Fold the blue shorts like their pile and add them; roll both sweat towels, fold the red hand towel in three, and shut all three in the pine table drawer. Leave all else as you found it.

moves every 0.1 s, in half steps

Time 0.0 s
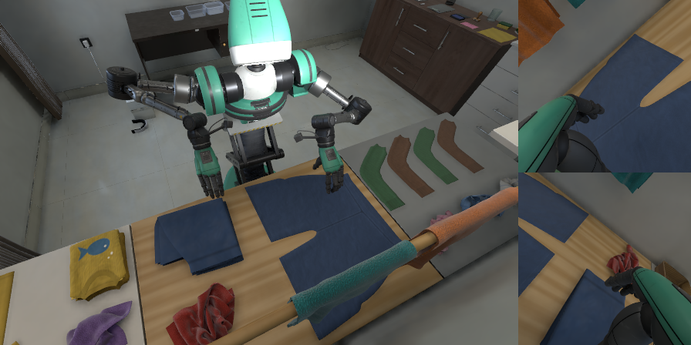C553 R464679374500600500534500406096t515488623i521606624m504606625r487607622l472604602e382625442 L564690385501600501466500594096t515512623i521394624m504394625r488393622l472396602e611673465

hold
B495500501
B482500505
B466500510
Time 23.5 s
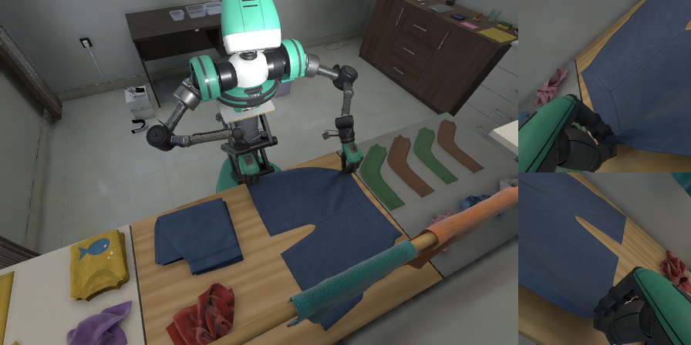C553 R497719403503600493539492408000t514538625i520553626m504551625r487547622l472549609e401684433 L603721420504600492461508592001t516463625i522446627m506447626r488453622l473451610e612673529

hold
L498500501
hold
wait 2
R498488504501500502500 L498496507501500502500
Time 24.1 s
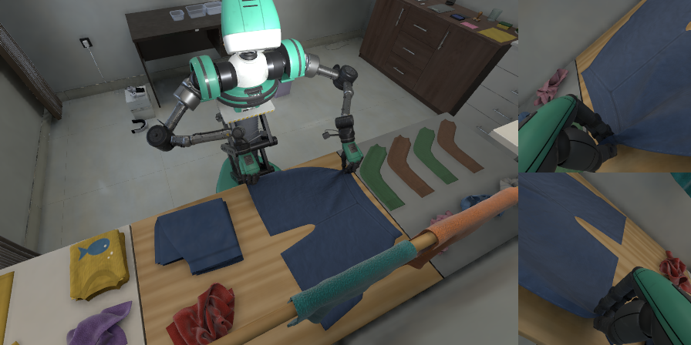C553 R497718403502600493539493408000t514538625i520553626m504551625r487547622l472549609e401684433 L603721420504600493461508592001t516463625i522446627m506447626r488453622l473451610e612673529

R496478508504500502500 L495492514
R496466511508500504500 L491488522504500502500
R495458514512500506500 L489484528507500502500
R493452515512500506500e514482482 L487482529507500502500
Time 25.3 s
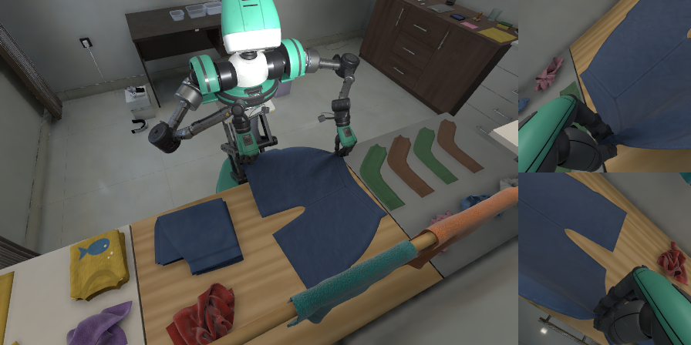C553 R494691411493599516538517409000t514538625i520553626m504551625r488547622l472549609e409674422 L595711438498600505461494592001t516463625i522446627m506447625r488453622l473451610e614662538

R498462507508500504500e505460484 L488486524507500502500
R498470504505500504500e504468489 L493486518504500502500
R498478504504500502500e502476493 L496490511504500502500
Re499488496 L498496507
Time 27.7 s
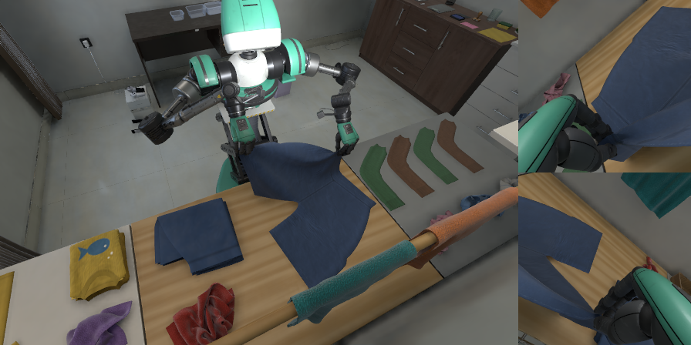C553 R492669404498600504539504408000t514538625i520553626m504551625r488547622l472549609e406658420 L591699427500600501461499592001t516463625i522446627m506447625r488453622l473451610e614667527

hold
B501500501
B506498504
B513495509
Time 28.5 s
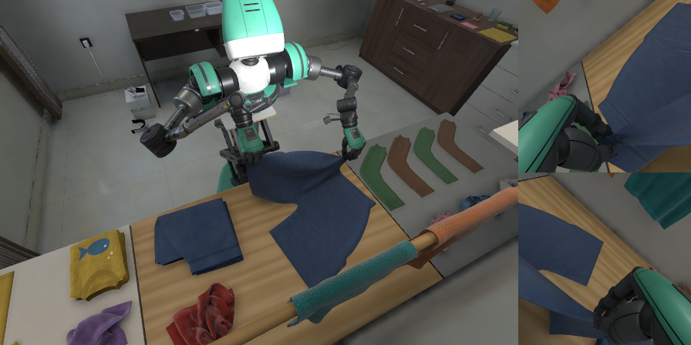C553 R499669392497600504543504410000t514538625i520553626m504551625r488547622l472549609e413658404 L597699420500600501456500590001t516463625i522446627m506447626r488453622l473451610e614667521

B538488525
B539488526
B538488525
B535489523
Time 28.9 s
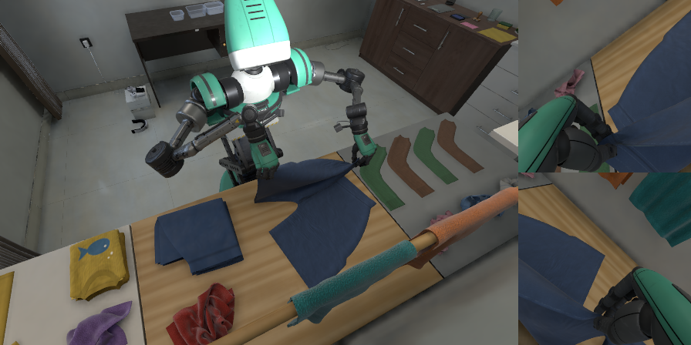C553 R511669374497600504551505414000t514538625i520553626m504551625r488547622l472549609e423658382 L607699411500600501449499586001t516463625i522446627m506447626r488453622l473451610e615667514

B530490520
B525492516
B519494512
B511497508
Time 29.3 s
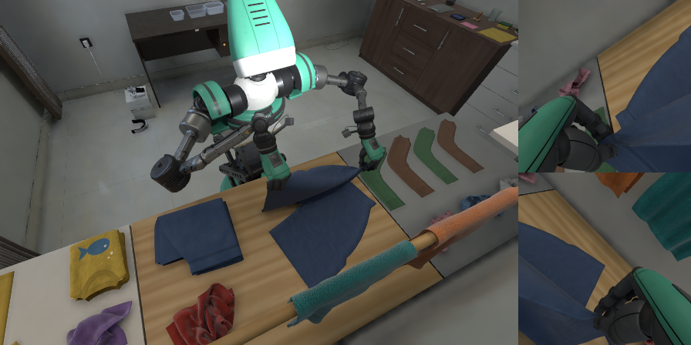C553 R519670365497600504555505416000t514538625i520553626m504551625r488547622l472549609e431658367 L613699406500600501445499583001t516463625i522446627m506447626r488453622l473451610e616667509

hold
hold
R496496505499500498500
hold
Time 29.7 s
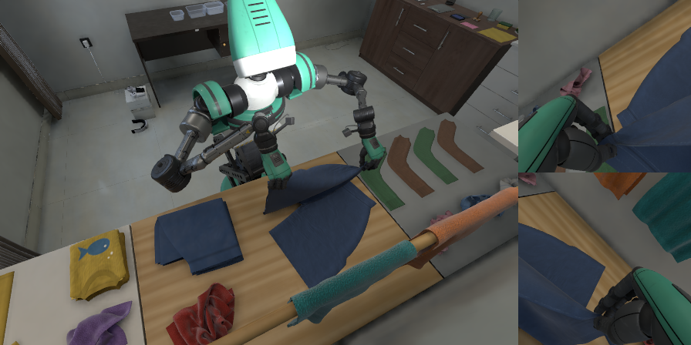C553 R519669366497600503555504416000t514538625i520553626m504551625r488547622l472549609e432658366 L613699407500600501445500583001t516463625i522446627m506447626r488453622l473451610e617667509

hold
hold
hold
hold
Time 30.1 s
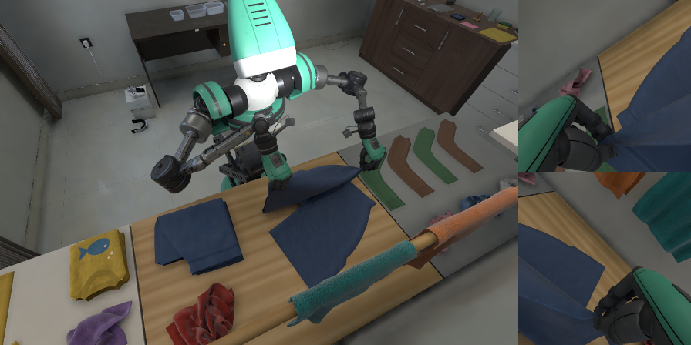C553 R519669365497600503555504416000t514538625i520553626m504551625r488547622l472549609e432658366 L613699406500600501445499583001t516463625i522446627m506447626r488453622l473451610e617667509

hold
R506500491 L500500497
R515500479 L501502492501500502500
R524500465499500498500 L505506486
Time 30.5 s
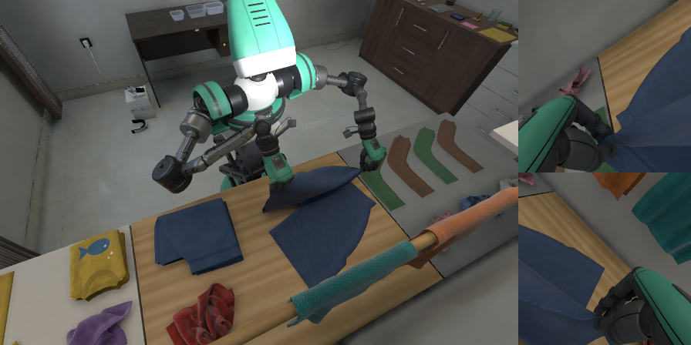C553 R521669362497600503555504416000t514538625i520553626m504551625r488547622l472549609e433658366 L613699405499600501445499583001t516463625i522446627m506447626r488453622l473451610e617668508

R530498456 L505506484503500500500
R530498453496500498500 L504508482503502500500
R531498455 L504508482501502502500
R530500456498500497500 L505510484502500503500
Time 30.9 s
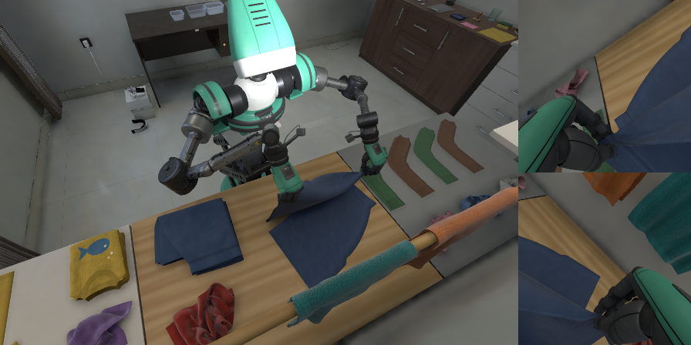C553 R527669352498600502555502416000t514538625i520553626m504551625r488547622l472549609e438659364 L614701402498600503445497584001t516463625i522446627m506447626r488453622l473451610e617670504

R530498456498500497500 L505508484
R527500455 L505510486501500502500
R525500457496500498500 L505510486501500502500
R524506458 L507512485504500502500
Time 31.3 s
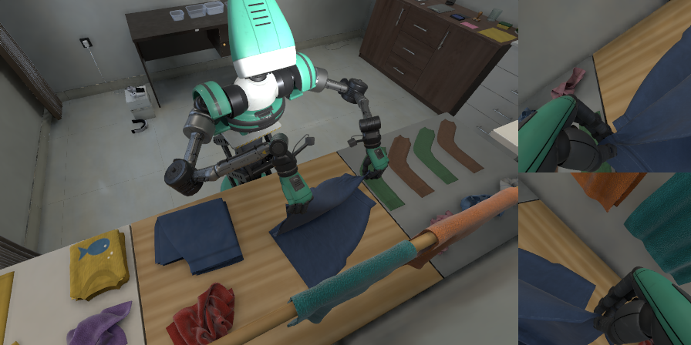C553 R533670343500600500555500416000t514538625i520553626m504551625r488547622l472549609e442659364 L615703398497600505445494583001t516463625i522446627m506447626r488453622l473451610e616672500

R524512458499500498500 L504512485
R524520458 L504514485504500502500
R522526459 L507514485
R522532459e512504499 L505514486502500503500
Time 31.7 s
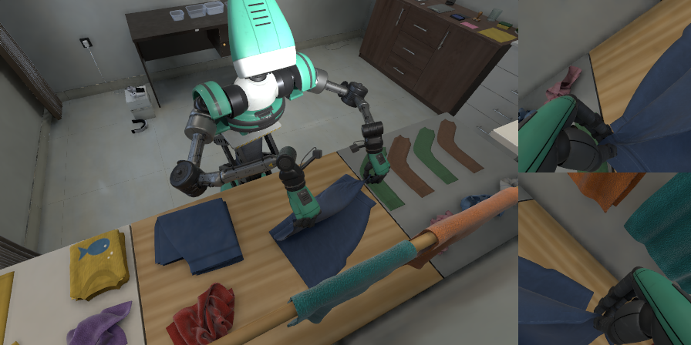C553 R538675334500600500555501416000t514538625i520553626m504551625r488547622l472549609e447661363 L616707395495600507445491583001t516463625i522446627m506447626r488453622l473451610e616674496

R520534460 L505516486
R520536460 L505516486504500502500
R519540461 L505516486
R518542464 L505516486504500502500
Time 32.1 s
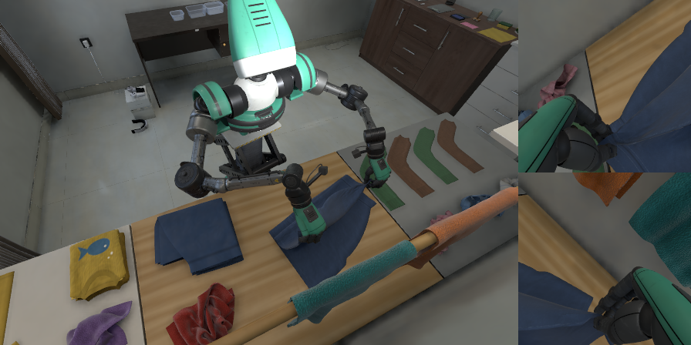C553 R542683325500600500555500416000t514538625i520553626m504551625r488547622l472549609e450662363 L617710392494599510446488583001t516463625i522446627m506447626r488453622l473451610e615675492

R518542467 L504516489
R518540467 L504516489501500502500
R517540470500500500500 L503516490502500503500
R516538471 L503516490504500502500
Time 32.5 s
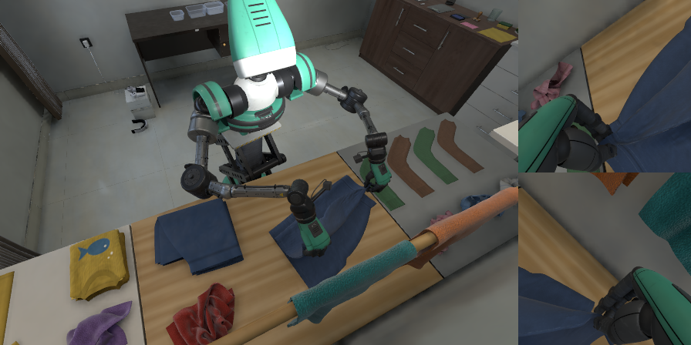C553 R546692318500600501555501416000t514538625i520553626m504551625r488547622l472549609e454665364 L618714390492599512446485583001t516463625i522446627m506447625r488453622l473451610e614677489

R516540471500500500500 L504516489
R514542472501500502500 L503516490503500500500
R514542472 L503516490
R513542473 L503514490501500502500
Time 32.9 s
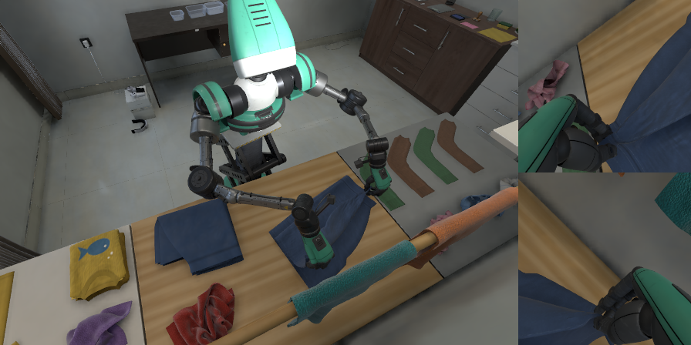C553 R549701312499600502555502416000t514538625i520553626m504551625r488547622l472549609e459668364 L619718388491599514446484582001t516463625i522446627m506447625r488453622l473451610e614678486

R514544475500500500500 L503516490501500502500
R514548475 L504516492501500502500
R512548476501500502500 L504516492501500502500
R512550479 L501516492504500502500
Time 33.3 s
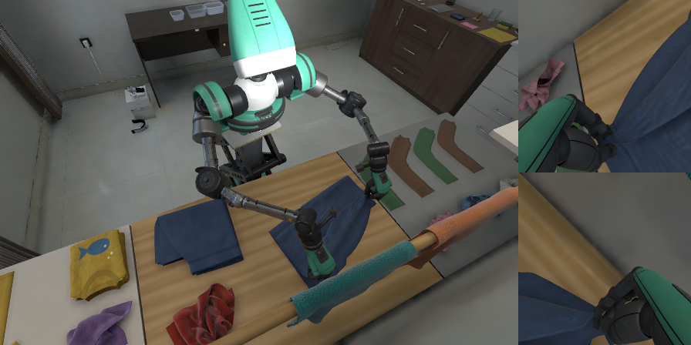C553 R552711307498600503555504416000t514538625i520553626m504551625r488547622l472549609e464670366 L620721386490598515446482582001t516463625i522446626m506447625r488453622l473451610e613679484

R510550480503500500500e525504507 L501516492
R510546483 L502514493
R508538484 L501512494501500502500
R506532491 L500510497
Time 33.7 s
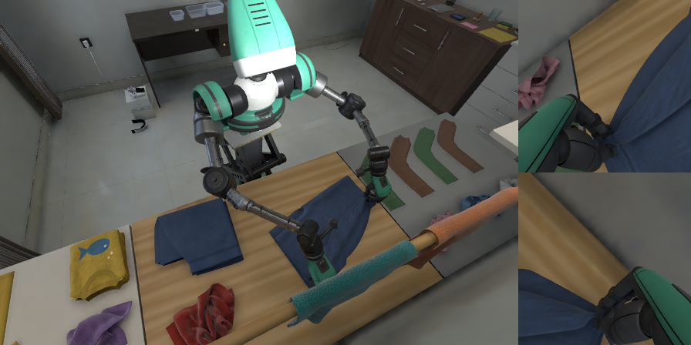C553 R554721303498600505555505417000t514538625i520553626m504551625r488547622l472549609e469672367 L620724385489598517446479582001t516463625i522446626m506447625r488453622l473451610e612680482

R504520492 L500506497
R501510494
L500500500
hold
hold
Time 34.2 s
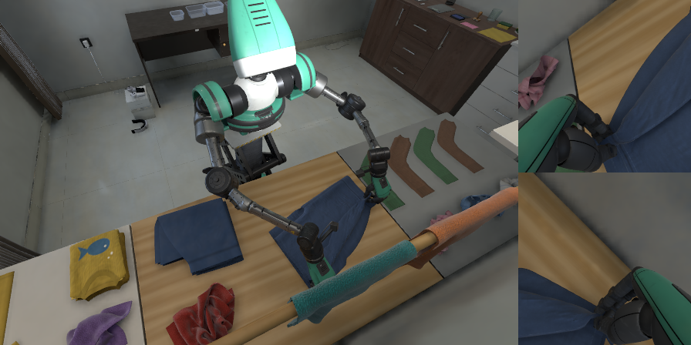C553 R555723302498600504555505416000t514538625i520553626m504551625r488547622l472549609e471673368 L620725384489598517446480582001t516463625i522446626m506447625r488453622l473451610e611680481

hold
R494488509 L496494505
R489476518 L494488509499500498500
R482464526 L491480514
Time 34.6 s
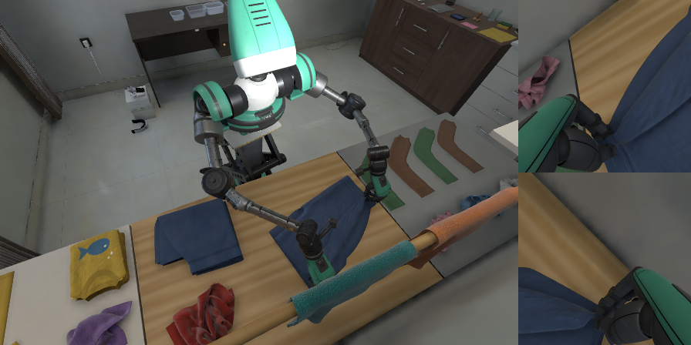C553 R553720305498600504555504416000t514538625i520553626m504551625r488547622l472549609e468673367 L620723385489598516446480582001t516463625i522446626m506447625r488453622l473451610e612680482

R478456534 L489476518496500498500
R474452539 L487474519496500498500
R474452539 L488474521496500498500
R474452539 L487474522496500498500
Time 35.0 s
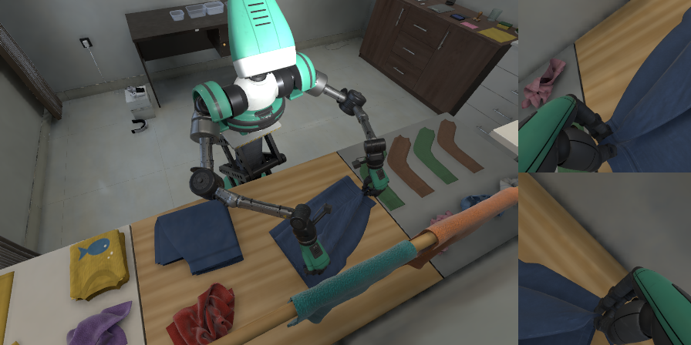C553 R548710313498600503555504416000t514538625i520553626m504551625r488547622l472549609e459672366 L617718389491599513446484583001t516463625i522446626m506447625r488453622l473451610e613679487

R474452539500500500500 L487474522
R474452539 L487474522498500497500
R474454539e466482495 L485474521496500498500
R474454539 L487476522496500498500e508484524
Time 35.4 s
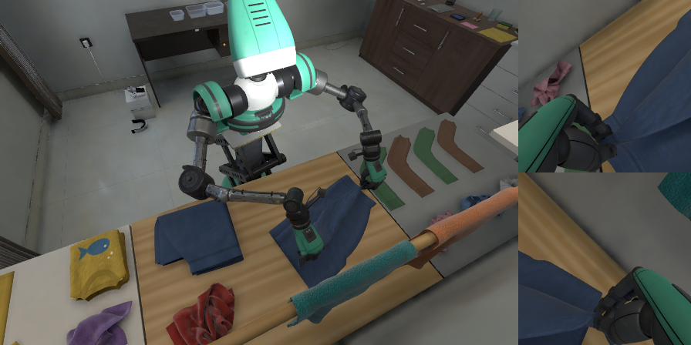C553 R543701320498600503555503416000t514538625i520553626m504551625r488547622l472549609e451669365 L614714393493599511446487583001t516463625i522446627m506447625r488453622l473451610e614677492

R472454540 L487476522496500498500
R472454540500500500500 L487476522
R472454540 L485476523498500497500
R472456540 L483476525496500498500
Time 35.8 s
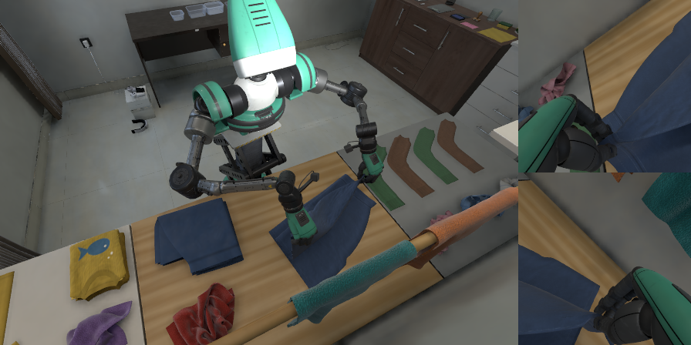C553 R537691329498600502554503416000t514538625i520553626m504551625r488547622l472549609e444667365 L611708398495600508445491583001t516463625i522446627m506447625r488453622l473451610e616674497

R472456540500500500500 L485476526496500498500
R474458542 L485478526
R474458542 L485476526496500498500
R471458541500500500500 L485476526
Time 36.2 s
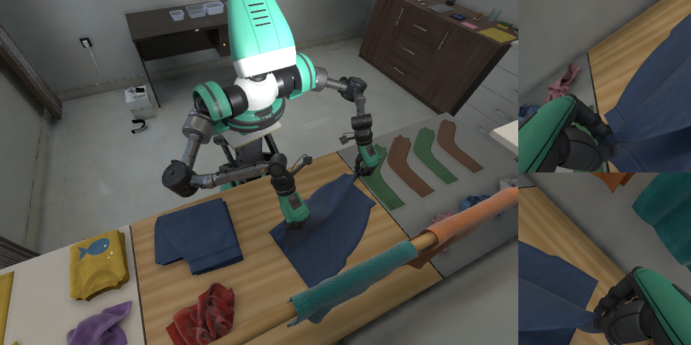C553 R531682338499600502554502416000t514538625i520553626m504551625r488547622l472549609e439664365 L608703404497600505445494583001t516463625i522446627m506447625r488453622l473451610e616671503

R469458543 L482478526496500498500
R469458543499498498500 L482478526
R472458543e477480502 L483478527498500497500
R472460543500500500500 L483478527498502497500
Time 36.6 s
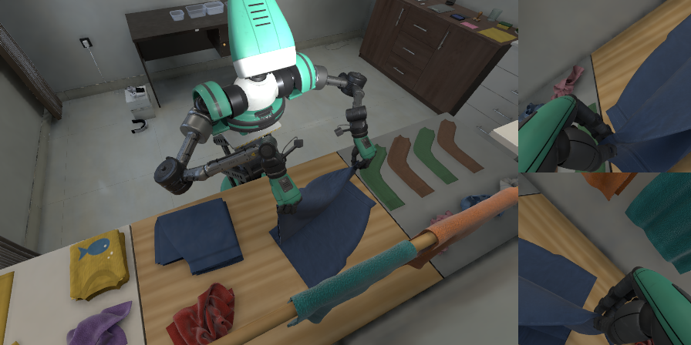C553 R525673347500600501555500416000t514538625i520553626m504551625r488547622l472549609e434661366 L604699409499600503445497584001t516463625i522446627m506447626r488453622l473451610e616668508

R472462543 L483478527496502498500
R472464540500500500500 L485480526497500500500
R476470535 L485482523499500498500
R482478526500500500500 L489486518499500498500
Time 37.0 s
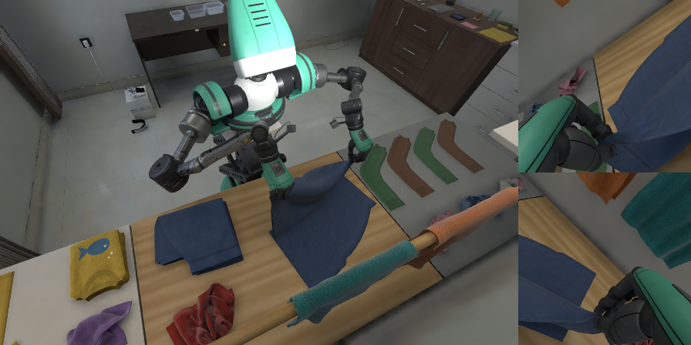C553 R520667355500600500555500416000t514538625i520553626m504551625r488547622l472549609e430658366 L601695414500600501445499584001t516463625i522446627m506447626r488453622l473451610e616664513

R487484517 L492492513
R494490509
R498496504
hold
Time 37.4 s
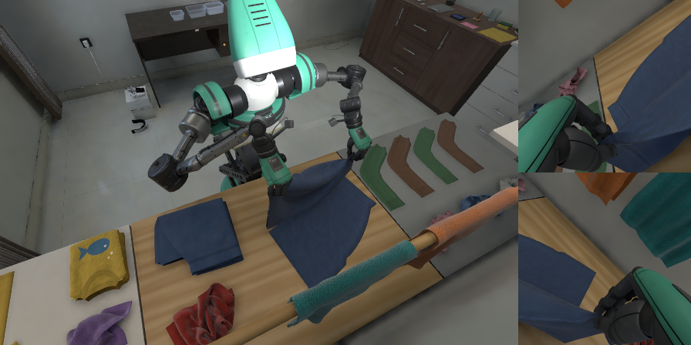C553 R518665357500600500555500416000t514538625i520553626m504551625r488547622l472549609e430657366 L600694416500600500445500584001t516463625i522446627m506447626r488453622l473451610e616663515

L500498500
hold
hold
R497508502 L500502500
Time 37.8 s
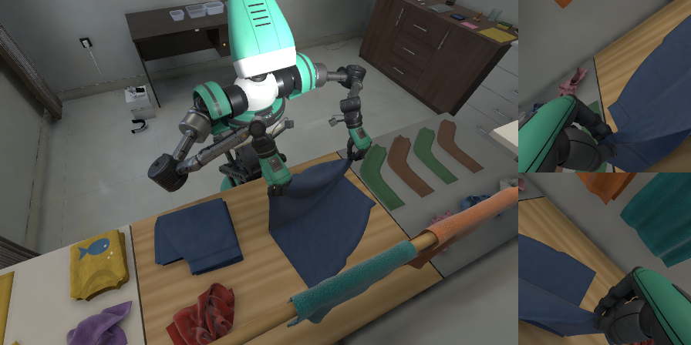C553 R518665357500600500555500416000t514538625i520553626m504551625r488547622l472549609e430657366 L600694416500600501445499584001t516463625i522446627m506447626r488453622l473451610e616663515

R497518502 L500508500
R499528498 L503512498
R504530489 L507514492
R512528479 L509516486501500502500
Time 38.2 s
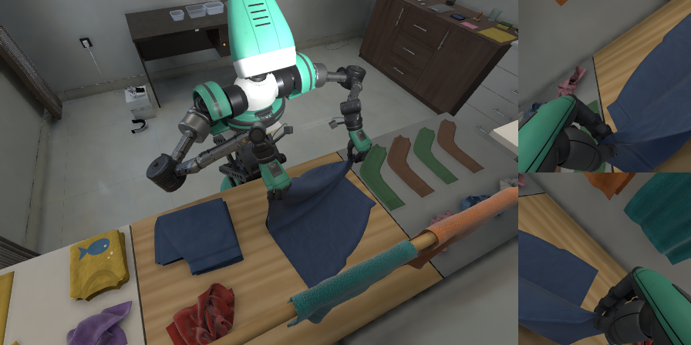C553 R519671356500600500555500416000t514538625i520553626m504551625r488547622l472549609e428659367 L601697415500600501445499584001t516463625i522446627m506447626r488453622l473451610e616664515

R519524469 L511516482504500502500
R522526466 L513516481504500502500
R522526466 L513516481504500502500
R521528467 L513520483504500502500
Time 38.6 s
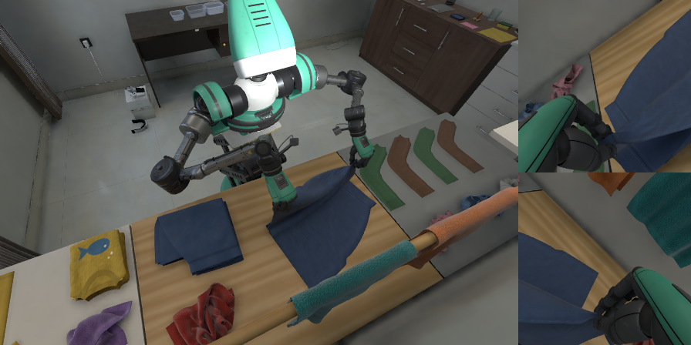C553 R523677349500600501555501416000t514538625i520553626m504551625r488547622l472549609e430661367 L604701410498600504446496584001t516463625i522446627m506447626r488453622l473451610e616667510

R520530470 L513520483505500504500
R519532471 L511520482505500504500
R519532471 L511520482504500502500
R520532470e509506498 L511520482504500502500
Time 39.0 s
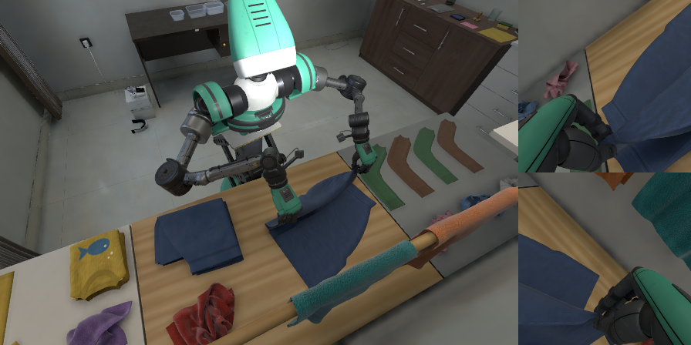C553 R527684342500600501555501416000t514538625i520553626m504551625r488547622l472549609e433664367 L606705407496600508446491584001t516463625i522446627m506447626r488453622l473451610e616671506

R519532471 L511520482502500503500
R519530471 L511518484504498505500
R517534473 L509518486505500504500
R519532471500500500500 L509516486504500502500
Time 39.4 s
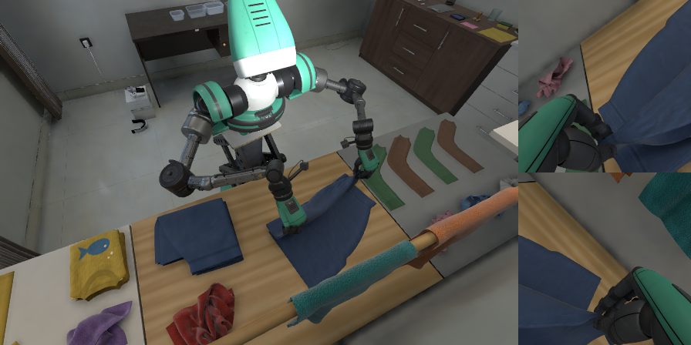C553 R531691336500600501555501416000t514538625i520553626m504551625r488547622l472549609e436666366 L609709403493599511446487583001t516463625i522446627m506447625r488453622l473451610e616673502

R519532471 L509516486504500502500
R519532471500500500500 L509516486505500504500
R517534473501500502500 L509516486505500504500
R519534471 L511516484505500504500e499502478
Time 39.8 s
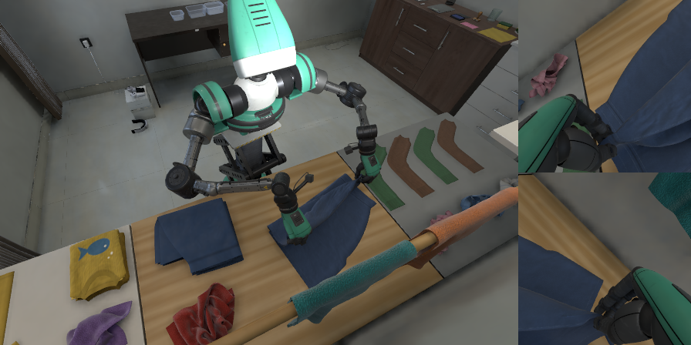C553 R535697331499600502555502416000t514538625i520553626m504551625r488547622l472549609e440669366 L610713401490599514446483582001t516463625i522446627m506447625r488453622l473451610e615676497

R519534471 L511516484504500502500
R519532471500500500500 L509516486504500502500
R519532471 L507516485505500504500
R519532471500500500500 L509516486505500504500
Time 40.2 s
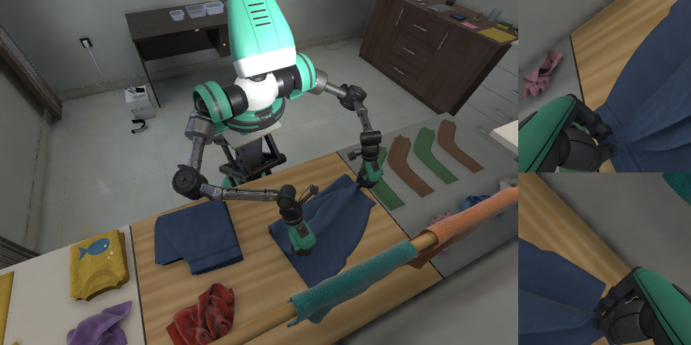C553 R539705324498600502555503416000t514538625i520553626m504551625r488547622l472549609e445671366 L613717397488598518447478582001t516463625i522446626m506447625r488453622l473451610e615676493

R519534471500500500500 L511516484505500504500
R519534471503500500500 L511516484505500504500
R517534473 L509516486505500504500
R519532471501500502500 L509516486505500504500
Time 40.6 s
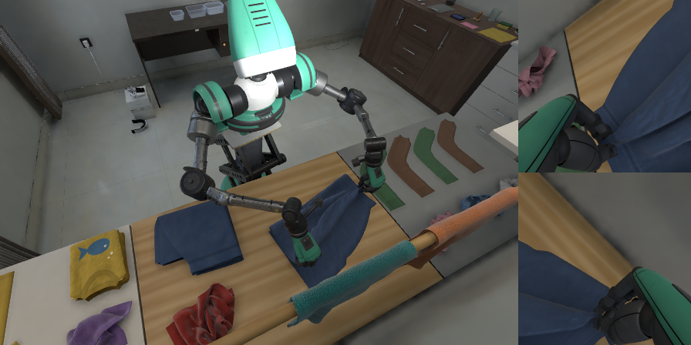C553 R543713317498600504555505416000t514538625i520553626m504551625r488547622l472549609e450673366 L615720394485596522448473581001t516463625i522446626m506447625r488453622l473451610e614678488

R520532473502500503500 L509516486507500502500
R520532473 L509518486507500502500
R519534471501500502500 L511518484505500504500
R517534470503500500500 L510516483505500504500
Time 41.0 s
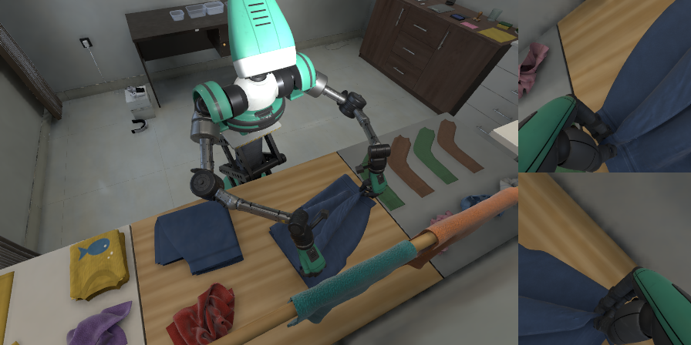C553 R547720311496600506555508417000t514538625i520553626m504551625r488547622l472549609e458675367 L617724391482595527448468579001t516463625i522446626m506447625r488453622l473451610e612679483

R519530471503500500500 L511516484505500504500
R518528474501500502500 L508514487505500504500
R516524478501500502500 L507512490504500502500
R510518483 L506508491504500502500
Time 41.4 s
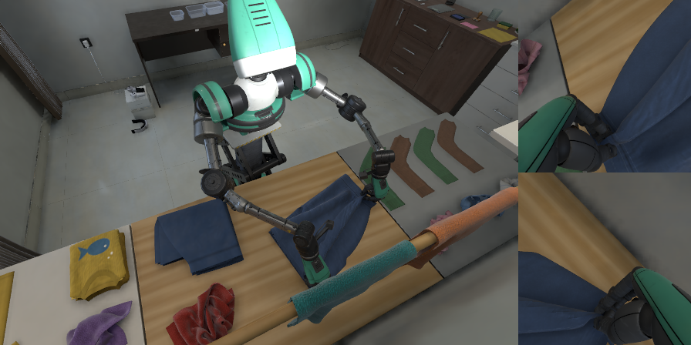C553 R551726306495599509555510417000t514538625i520553626m504551625r488547622l472549609e467675368 L619727388480593530449464578001t516463625i522446626m506447625r488453622l473451610e611680478

R506512488 L504506495
R502506493 L500504497
hold
L500500500
hold
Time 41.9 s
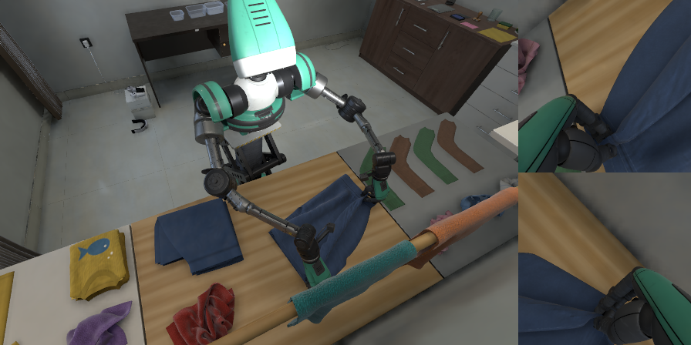C553 R551727305495600509555510417000t514538625i520553626m504551625r488547622l472549609e469675368 L619728388480593531449463578001t516463625i522446626m506447625r488453622l473451610e610680476

hold
R502500499 L500498500496500498500
R504500495497500500500 L502498499494500495500
R507500492495500496500 L503500498488500491500
R507502490494500495500 L502502496484500489500
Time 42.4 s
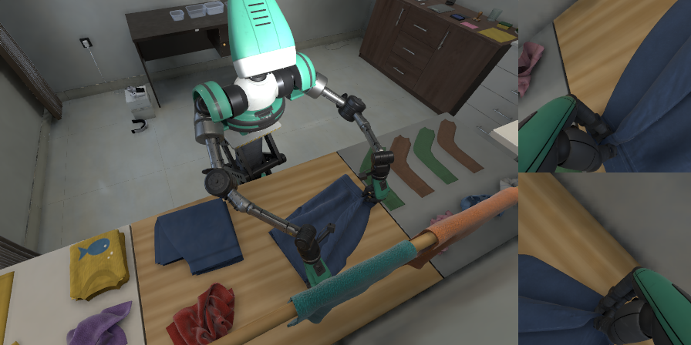C553 R552728304496600507555508417000t514538625i520553626m504551625r488547622l472549609e470675368 L619728387483595527448468580001t516463625i522446626m506447625r488453622l473451610e611680478

R507502490494500495500 L502500496482500489500
R507502490493500498500 L502500496483500490500
R506502491493500498500 L502500496484500492500
R506502491495500496500 L503502498486500491500
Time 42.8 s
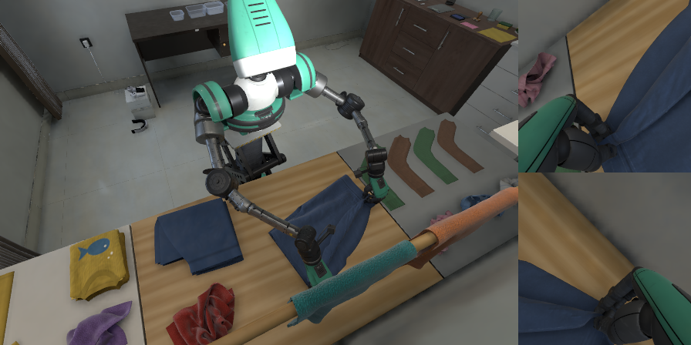C553 R554728302498600502555503416000t514538625i520553626m504551625r488547622l472549609e471675369 L620728386490598515447482583001t516463625i522446627m506447625r488453622l473451610e611682484

R505502494495500496500 L502500499490500493500
R504500495 L500500500494500495500
R500500497
hold
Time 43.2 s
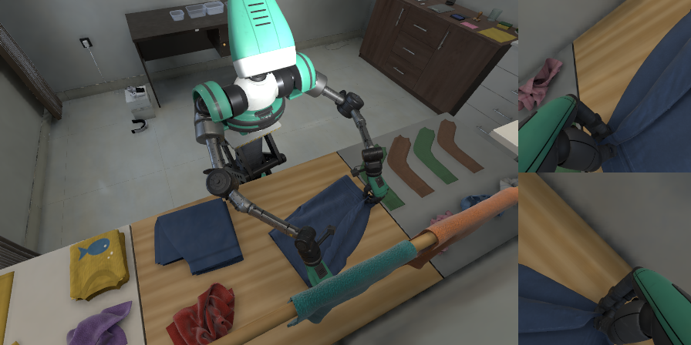C553 R555728301500600500555500416000t514538625i520553626m504551625r488547622l472549609e471676369 L620728385494599509446489583001t516463625i522446627m506447626r488453622l473451610e612682486

hold
R500500497499500498500t505533483i499480491m501492496r500501500l500501500 L502502496497500500500t504465482i497522490m499510495r500499500l499499500
R502500496498500497500t503517492i500494497m500503499r499510501l499507501 L505502494496500498500t501481491i499508496m498500498r499490501l499495500
R504500495496500498500t501493498i501512500m500515500r499520501l498520501 L505502494496500498500t499506499i499489500m498485500r499480501l498482501
